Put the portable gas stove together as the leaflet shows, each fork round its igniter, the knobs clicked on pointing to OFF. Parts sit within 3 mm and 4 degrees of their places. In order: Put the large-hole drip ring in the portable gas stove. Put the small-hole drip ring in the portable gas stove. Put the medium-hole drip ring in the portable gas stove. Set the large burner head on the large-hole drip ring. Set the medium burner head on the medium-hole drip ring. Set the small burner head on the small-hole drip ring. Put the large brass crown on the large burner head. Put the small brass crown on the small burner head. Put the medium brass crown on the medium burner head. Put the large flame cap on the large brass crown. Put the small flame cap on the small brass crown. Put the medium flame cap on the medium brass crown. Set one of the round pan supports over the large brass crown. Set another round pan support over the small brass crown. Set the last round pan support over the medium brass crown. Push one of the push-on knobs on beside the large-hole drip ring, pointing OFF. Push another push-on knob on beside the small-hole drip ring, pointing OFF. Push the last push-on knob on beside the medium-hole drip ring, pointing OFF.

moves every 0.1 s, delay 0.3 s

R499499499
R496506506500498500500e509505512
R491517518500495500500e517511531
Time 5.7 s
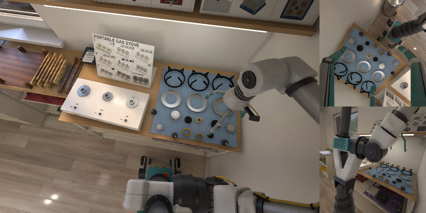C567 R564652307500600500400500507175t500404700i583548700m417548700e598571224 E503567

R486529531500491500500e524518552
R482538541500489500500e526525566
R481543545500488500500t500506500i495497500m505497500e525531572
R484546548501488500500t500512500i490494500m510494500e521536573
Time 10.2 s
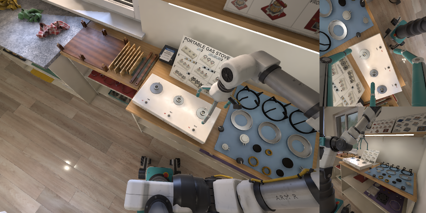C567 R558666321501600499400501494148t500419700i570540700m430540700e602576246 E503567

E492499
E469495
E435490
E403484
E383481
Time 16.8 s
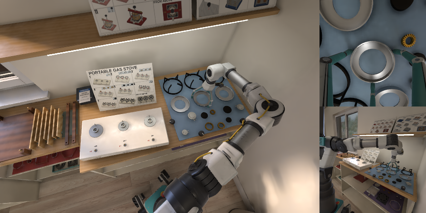C560 R581736404500600500439500421139t500424700i566538700m434538700e613639322 E461560

Ri470483500m530483500
hold
Rt500521501
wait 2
R499486498500499501500
R496474496500498501500
R481466490501495500500
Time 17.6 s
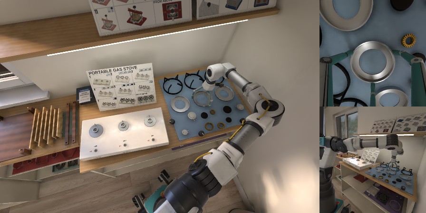C560 R581736404500600500439500421134t500427700i563537700m437537700e613639322 E461560

R464466482500493500500
R449472476500492500500e499503502
R443477472500493500500e498512506
R439481471500493500500e496519510
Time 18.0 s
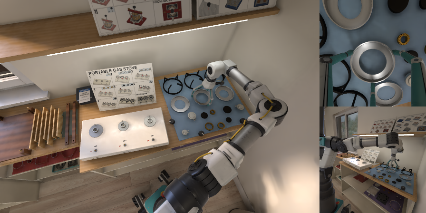C560 R577728402500600500441500419134t500427700i563537700m437537700e613636321 E461560

R437483470500492500500
R437484470499492500500
R437485470499492501500
R439484471500493501500e471588529
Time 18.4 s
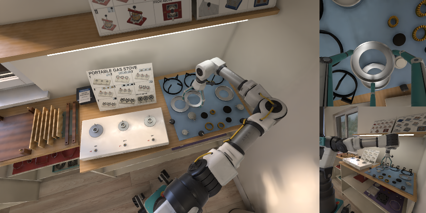C560 R558721394500600500449500414134t500427700i563537700m437537700e613637322 E461560

R439484471500493501500e462577530
R437482472500493500500e456551531
R435482472500492499500e455527531
R435482472500492499500e453511531
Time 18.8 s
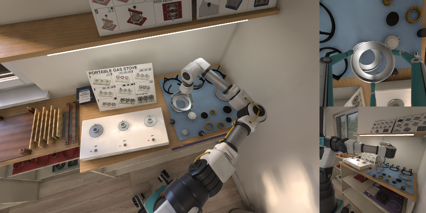C560 R537716384499600500457499410134t500427700i563537700m437537700e608658330 E461560

R435484473500492500500e453502529
R435487475500493500500e453496527
R434490475500493501500e452489525
R434493475500492501500e453486522
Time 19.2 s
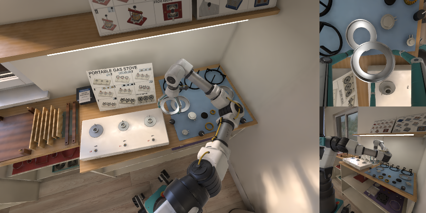C560 R515711375500600500465500406134t500427700i563537700m437537700e593672341 E461560

R434495475500492501500e453483520
R434497476500492501500e451479518
R434498476500493500500e450476516
R434498476500493501500e449472513
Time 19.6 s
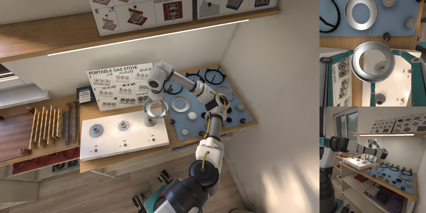C560 R493708367500600500474500403134t500427700i563537700m437537700e576669350 E461560

R434498476500492501500e447474509
R434498476500492501500e446474506
R434498476500492501500e441481502
R434498475501493501500e440488499
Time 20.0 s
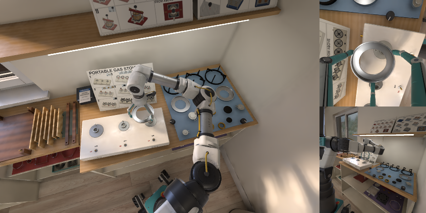C560 R471707359500600500482500402134t500427700i563537700m437537700e558661356 E461560

R434498475501493501500
R434499475501493501500
R434499476500492501500
R434498476500492501500
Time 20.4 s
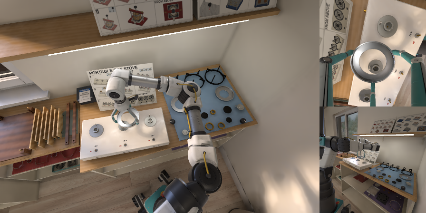C560 R448708352500600500492500400134t500427700i563537700m437537700e537654358 E461560

R434498475500492501500
R435499475501493501500
R436501476501493501500i470484500m530484500
R444502479501494501500
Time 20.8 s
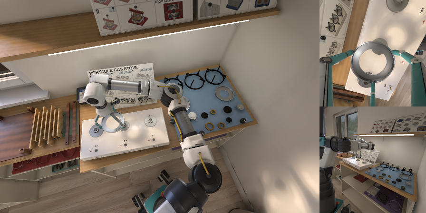C560 R425708345500600499501499400134t500427700i563537700m437537700e515653355 E461560

R454503483501495501500
R472502489
R487500494500498501500
hold
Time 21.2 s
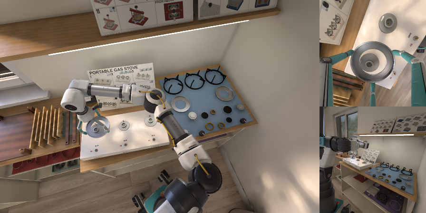C560 R405708338500600500509500400134t500427700i563538700m437538700e494651346 E461560

hold
hold
R500499498501500500500
R500504500
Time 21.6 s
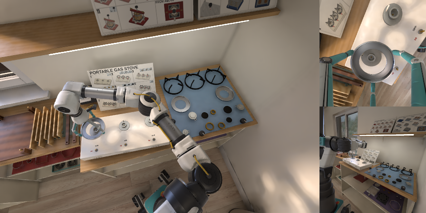C560 R400709337500600499511499401134t500427700i563538700m437538700e488651343 E461560

R499514504
R499524505
R500530504
R500528501
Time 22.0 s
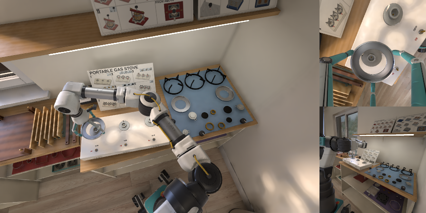C560 R400710337500600500511500401134t500427700i563538700m437538700e488651343 E461560

R500521499
R500514498
hold
hold
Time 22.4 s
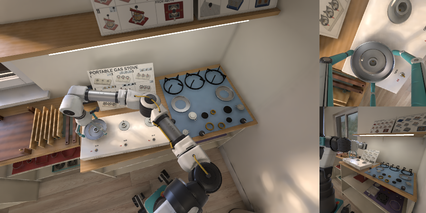C560 R399720338500600500511500401134t500427700i563538700m437538700e488655343 E461560

hold
hold
hold
Rt500510501i485492501m515492501
Rt500501500i500500501m500500501
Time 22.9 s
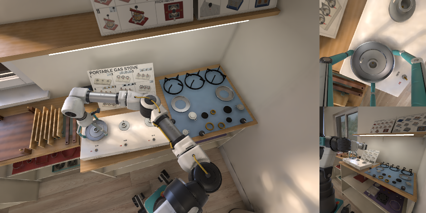C560 R399722338500600500511500401134t500427700i563538700m437538700e488657343 E461560

Rt500499500i501500500m499500500
Rt500498500i501501500m499500500
Rt500498500i501501500m499500500
Rt500498500i502501500m498501500
Rt500495500i504502500m495502500
Rt500495500i503501500m497501500
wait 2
R500493499
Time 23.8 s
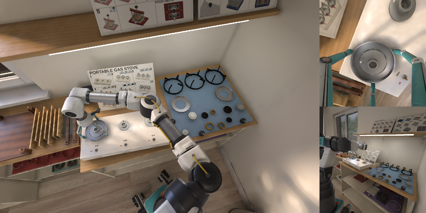C560 R399722338500600500511500401146t500421700i568541700m431540700e489657343 E461560

R500481499m499500500
R506469501i501500499m499500499
R517460504
R533465509
R548477514
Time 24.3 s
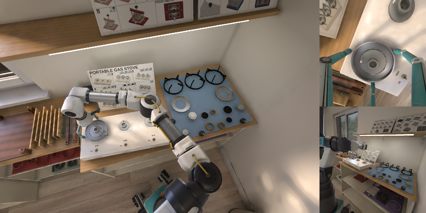C560 R399720338500600500511500401148t500419700i569541700m431540700e489656343 E461560

R559490519
R564497521500501499500
R566499520
R565499519
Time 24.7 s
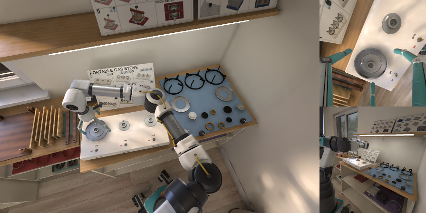C560 R406710341499600501511501401149t500419700i570541699m430540699e497652348 E461560

R565498520
R565498520
R565499520
R565499520
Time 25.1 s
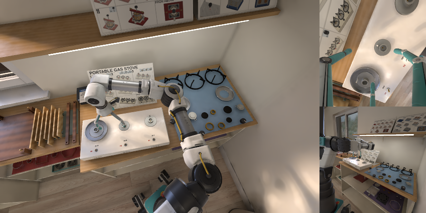C560 R430709348499600501510501401149t500419700i570541699m430540699e518653356 E461560

R565499520
R565498520
R565498520
R565498520
